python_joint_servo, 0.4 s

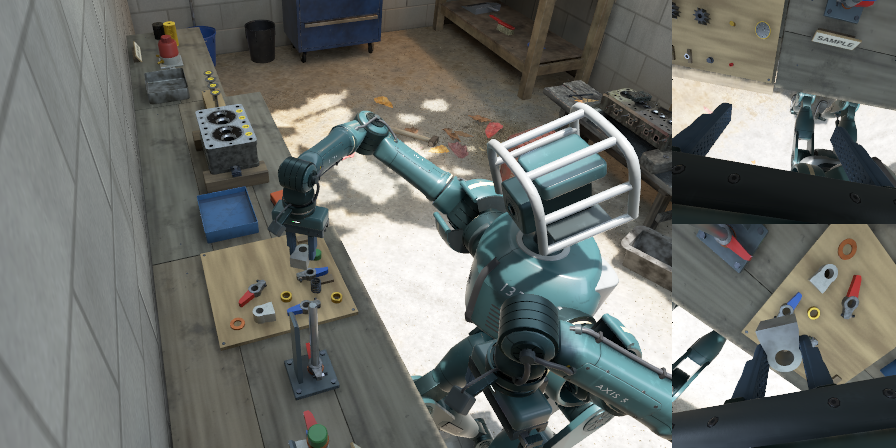R joints 126 42 -105 90 -63 100 -10, 463 -219 1018, -1 0 -100, 84 -55 0, 33. L joints 170 52 -132 93 134 -115 33, 329 332 1155, 0 0 -100, 0 -100 0, 110. Torso joints 251. Base. Camera 642 637 1844, -22 -73 -65, -96 29 0
right.servo_j([2.200, 0.725, -1.830, 1.565, -1.106, 1.752, -0.171])
right.gripper.move(0.033)
left.servo_j([2.963, 0.912, -2.303, 1.620, 2.335, -2.014, 0.580])
left.gripper.move(0.110)
torso.move(0.251)
base.move(0.000, 0.000, 0.000)

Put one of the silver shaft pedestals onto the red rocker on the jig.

right.servo_j([2.273, 0.543, -1.850, 1.494, -0.984, 1.725, 0.359])
right.gripper.move(0.020)
left.servo_j([2.963, 0.914, -2.304, 1.624, 2.334, -2.012, 0.581])
torso.move(0.252)
